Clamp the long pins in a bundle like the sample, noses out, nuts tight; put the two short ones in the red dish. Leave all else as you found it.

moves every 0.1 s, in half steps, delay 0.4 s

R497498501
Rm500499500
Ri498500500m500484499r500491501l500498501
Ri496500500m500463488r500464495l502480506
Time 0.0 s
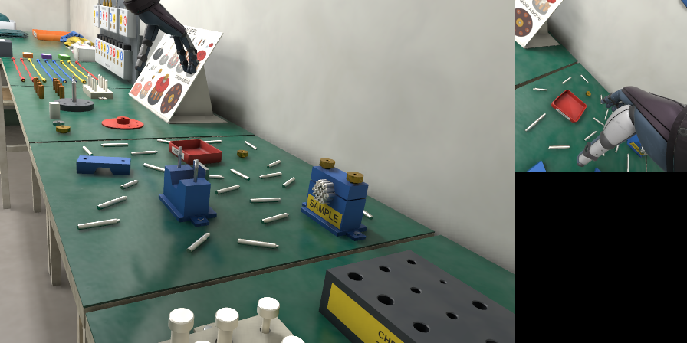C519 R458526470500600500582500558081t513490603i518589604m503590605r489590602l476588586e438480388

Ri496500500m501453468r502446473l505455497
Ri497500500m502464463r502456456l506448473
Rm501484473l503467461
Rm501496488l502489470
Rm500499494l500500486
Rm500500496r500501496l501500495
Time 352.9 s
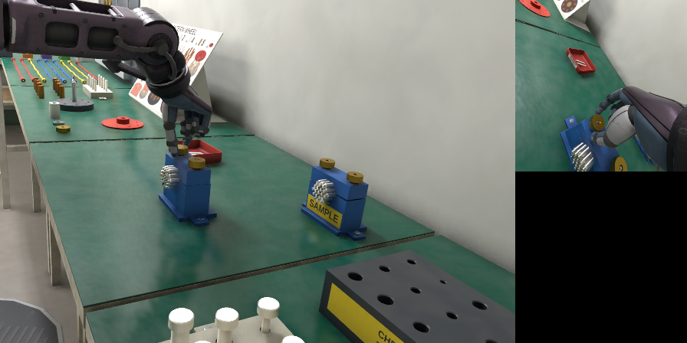C519 R474553431500600500550500587015t504520604i521559605m505537559r492534553l482534547e409507374

Rt516511499i493487495
Rt515511498i493487495
Rt515512497
Rt515513495i493486493
Rt515515495
Rt515516494i494485493
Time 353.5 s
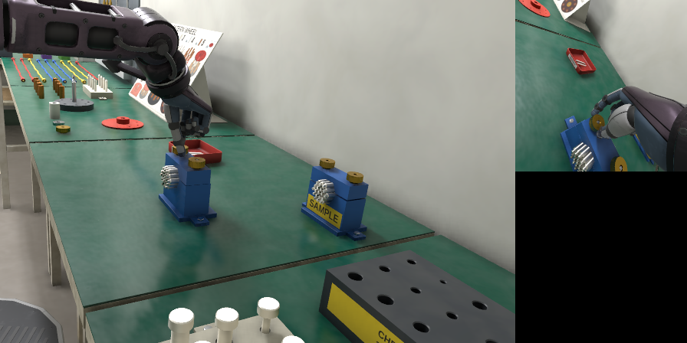C519 R474553431500600500550500587002t500529605i524550605m505537559r492534553l482534547e409507374

Rt515517494i494485493
hold
Rt516518494i498483494
Rt510496500i498503500
Rt509493500i498506500
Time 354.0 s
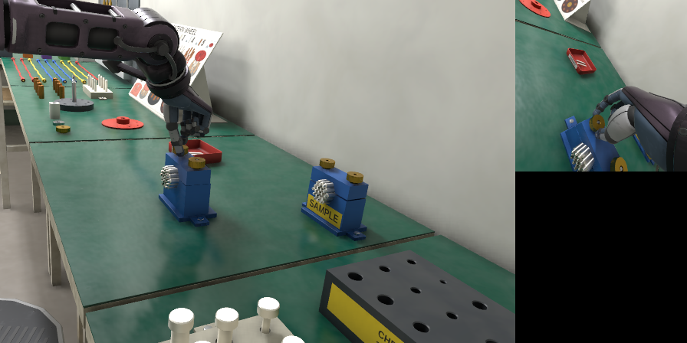C519 R474553431500600500550500587005t502527604i521552605m505537559r492534553l482534547e409507374

Ri498506500
Rt499497500i502503500
Rt490501500i509499500
Rt485505501i514495500
Rt487508500i513493500
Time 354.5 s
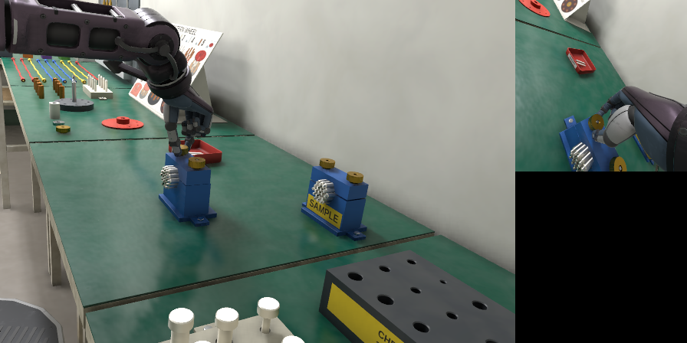C519 R474553431500600500550500587013t509522604i513557605m505537559r492534553l482534547e409507374

Rt496510500i505491499
Rt507514499i496487497
Rt514517497i491483494
Rt516511499i492487495
Rt515511498
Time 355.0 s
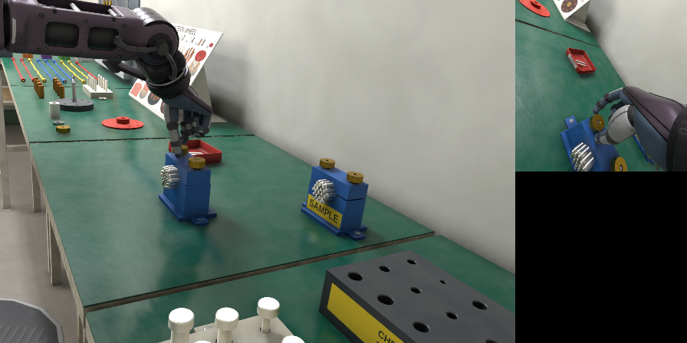C519 R474553431500600500550500587011t498523605i526556605m505537559r492534553l482534547e409507374

hold
Rt515513496i494486494
Rt515514495i493486493
Rt515515494
Rt515517494i494485493
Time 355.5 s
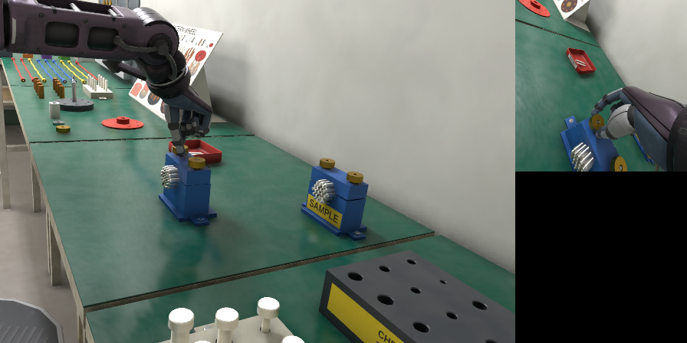C519 R474553431500600500550500587003t501528605i524551605m505537559r492534553l482534547e409507374

Rt515518494
Ri497484494
Rt509497500i496502500
Rt509495500i497505500
Rt509493500i499506500
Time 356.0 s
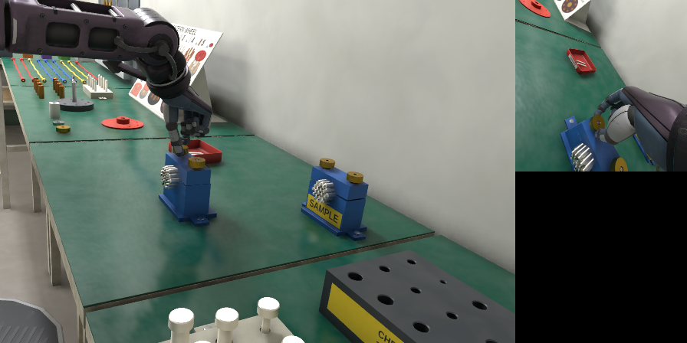C519 R474553431500600500550500587007t502526604i518553605m505537559r492534553l482534547e409507374

Rt502497500i501504500
Rt493499500i507501500
Rt486504500i512496500
Rt486507500i514493500
Rt491509500i508492500
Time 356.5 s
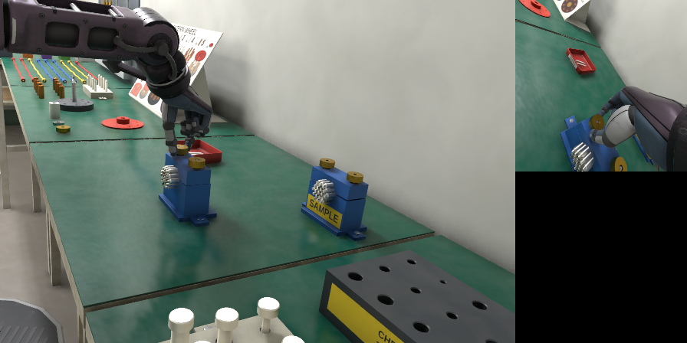C519 R474553431500600500550500587015t512521604i512559605m505537559r492534553l482534547e409507374

Rt502512500i500489498
Rt511516498i492484495
Rt515517497i491483494
Rt516511498i493487495
hold
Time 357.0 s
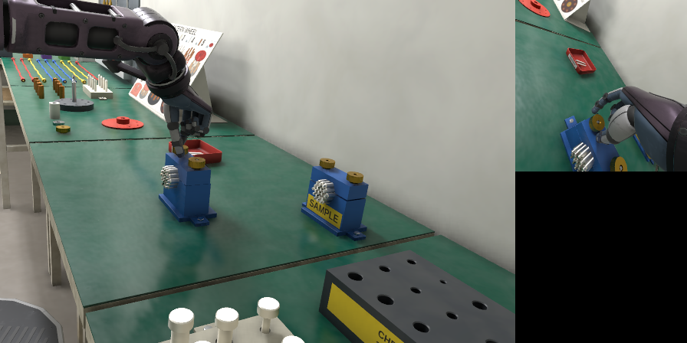C519 R474553431500600500550500587009t497525604i527555605m505537559r492534553l482534547e409507374

Rt516512497i494487494
Rt515514495i493486493
hold
Rt515516494i494485493
Rt515517494
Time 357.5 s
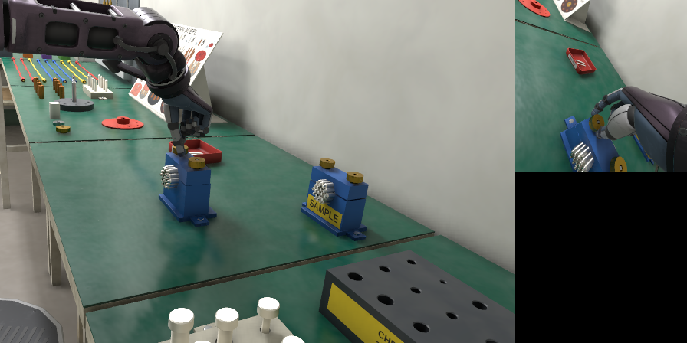C519 R474553431500600500550500587003t501528605i524551605m505537559r492534553l482534547e409507374

Ri496484494
Rt515518494
Rt511496501i495504500
Rt509493501i497506500
Rt507493501i498506500
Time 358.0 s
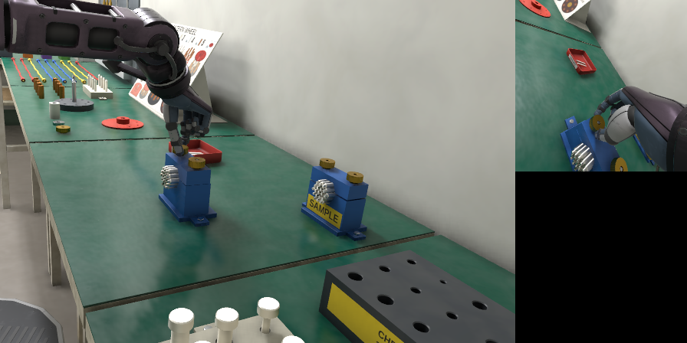C519 R474553431500600500550500587007t502526603i519553605m505537559r492534553l482534547e409507374

Rt498497500i504503500
R499500502t489502500i510498500
Rt485506500i514494500
Rt489509500i511492500
Rt498510500i504491499
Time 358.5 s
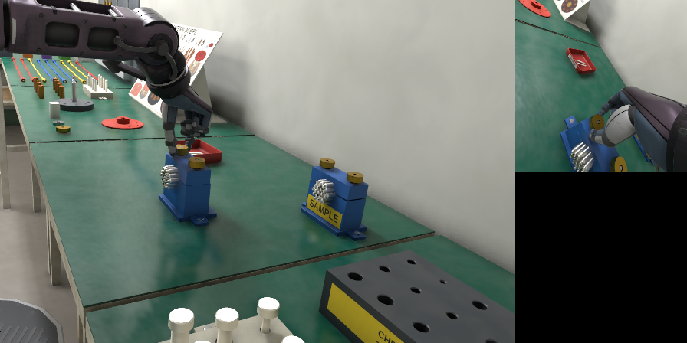C519 R474553431500600500550500587016t512520604i512559605m505537559r492534553l482534547e409507374

Rt509515498i495486496
Rt514517497i491483494
Rt516511498i492487495
hold
hold
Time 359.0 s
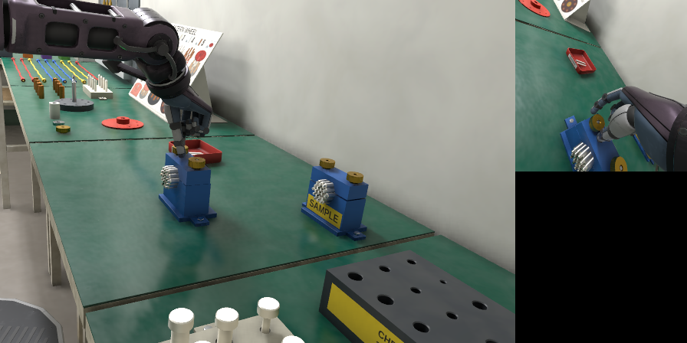C519 R474553431500600500550500587006t497526605i527553605m505537559r492534553l482534547e409507374

Rt514513497i494487494
Rt514514496
Rt514515495i494486493
hold
Rt514516495
Ri496485494
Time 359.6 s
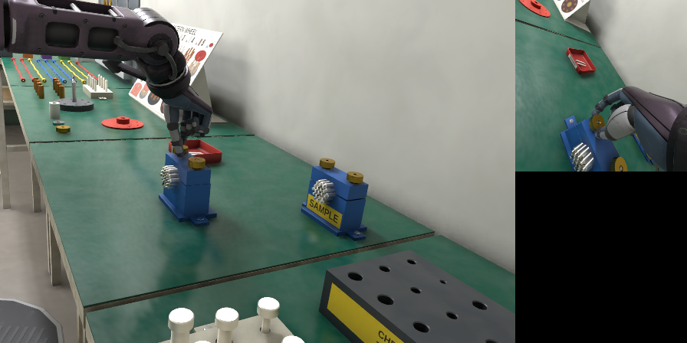C519 R474553431500600500550500587005t502527605i523551605m505537559r492534553l482534547e409507374

Rt504498500i497503500
Rt503495500i498506500
Rt503494500i500506500
Rt500497500i503503500
Rt495501500i506499500
Rt492504500i508495500
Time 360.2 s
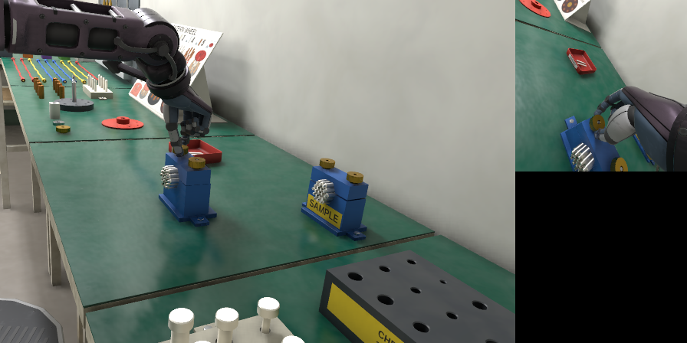C519 R474554431500600500550500587008t503525604i519554605m505537559r492534553l482534547e409507374

Rt492506500i508494500
Rt497507500i503493499
Rt506512500i496489498
Rt513516498i491484495
Rt514517497i491484494
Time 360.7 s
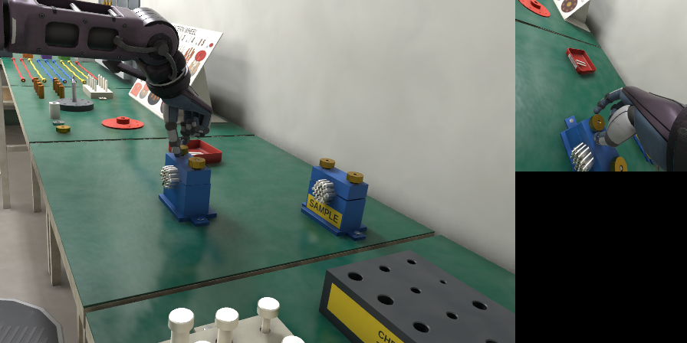C519 R474553431500600500550500587013t501522604i524557605m505537559r492534553l482534547e409507374

Rt516511499i493487495
hold
Rt515511498i494487495
hold
Rt514513497i493487494
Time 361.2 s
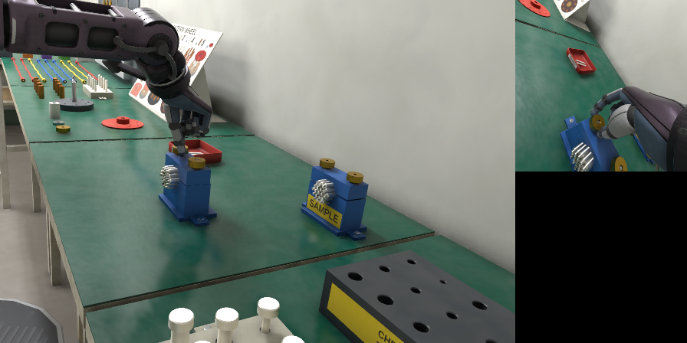C519 R474553431500600500550500587002t500530604i525550605m505537559r492534553l482534547e409507374

hold
Rt514514496
Ri496487494
hold
Rt507513497i498489496
Rt501502499i502499499
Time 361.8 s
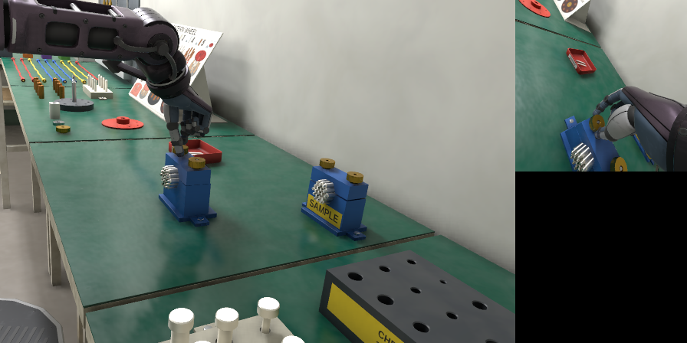C519 R474553431500600500550500587006t502527605i521552605m505537559r492534553l482534547e409507374

Rt498496500i504504500
Rt499495500i501505500
Rt503494500i497506500
Rt507495500i492505500
Rt510496500i491503500
Rt499500500i501500500
Rt502500501i498500501m500500502r500500501l500500501
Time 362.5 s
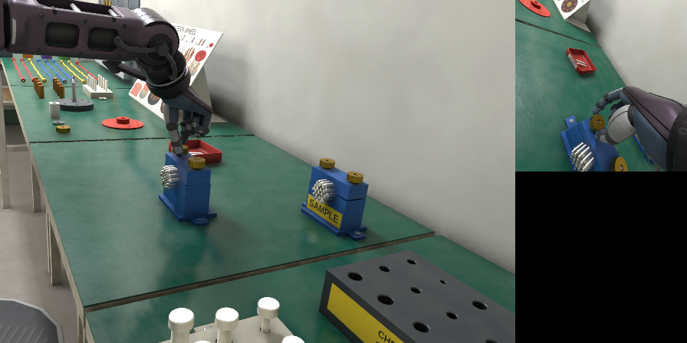C519 R474553431500600500550500587010t501524604i524556605m505537559r492534553l482534547e409507374

Rt504499501i497500501m500499504r500500502
Rl500500501
Rt504507500i497496500r500500502l501499502
Ri499495500
Ri500494500
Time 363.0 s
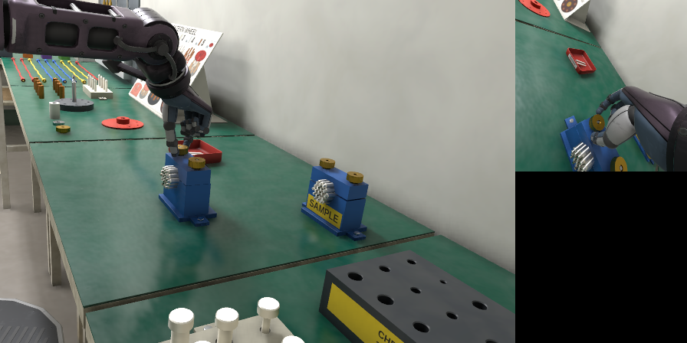C519 R474553431500600500550500587017t506520604i518560605m505537559r492534553l482534547e409507374

Rt500501499i500494499l500500501
Rt501508498i501493498m500500499
Rt502515496i502487496m500500498r500500498l500500498
Rt502522493i503482494m500500497
Rm500500497r500500497
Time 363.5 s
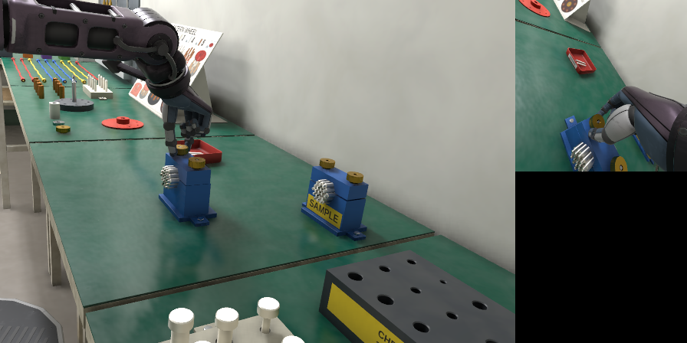C519 R474553430500600500550500587012t512523605i513558606m505536562r492534555l482533549e409507374

Rt502520493m500500497l501500498
Rm500500497r500500498
Rr500500498l500500498
Rm500500497r500500498l500500498
hold
Rm500500498r499500498l500500498
hold
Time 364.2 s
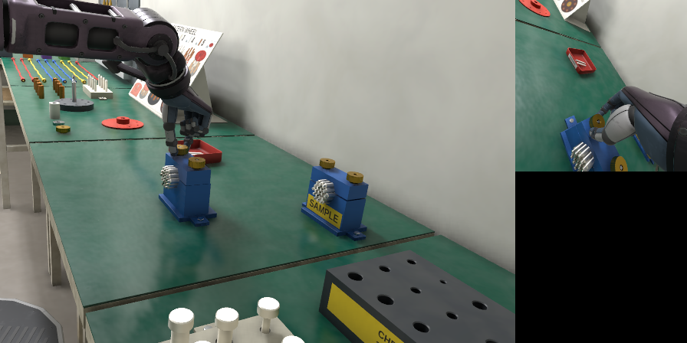C519 R474554430500600500550500587010t512524605i513556605m505536557r492534551l483533546e409507374

Rt503519494m500501498r500501498l500501499
hold
hold
hold
Rr499501499l500501499
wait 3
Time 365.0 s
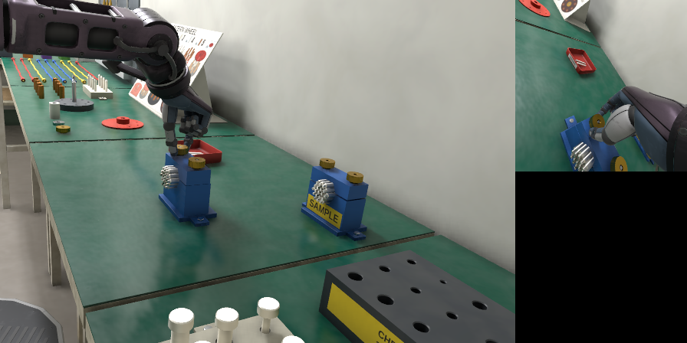C519 R474553430500600500550500587010t512524605i513556605m506537553r492534548l482534544e409507374

Rt501510497i501490497m500500501r500500501l500500501
Rt500496500i500504500m500500502r500499502
Rt499496500i502505500l500499502
Rt494498500i507503500m500500502r500500502
Rt488502500i511498500m500500502r500500502l501499502
Rt486506500i512494500
Rt491508500i508492500m500500502
Rt501511500i501490499r500500501
Rt510516498i493485496l500500501
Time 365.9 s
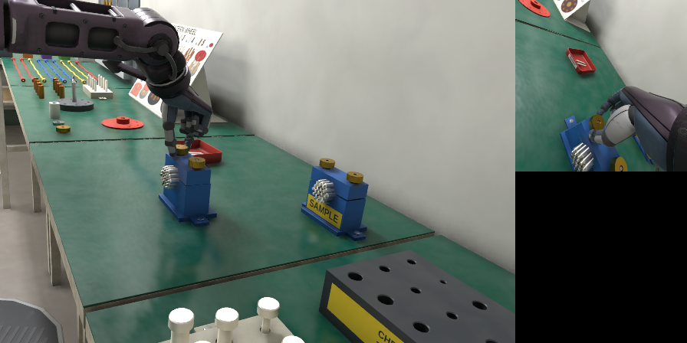C519 R474553431500600500550500587016t511520605i516560605m505537555r491534549l482534545e409507374

Rt515518497i491483494r500500501
Rt516512498i492487495m500500501
Rt516511498r500500501
Rt516512497i492486494
Rt515515496
